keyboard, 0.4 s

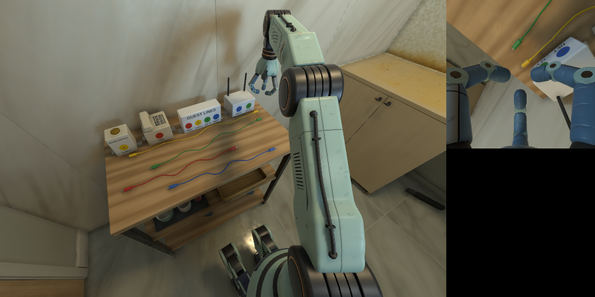R 177 408 654, 1 100 -1, -68 1 73, 30, tips 0 -23 133, 20 11 133, -20 11 133. Base. Camera 570, 0 78 63, 100 0 0

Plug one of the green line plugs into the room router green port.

> a1 f38 w1
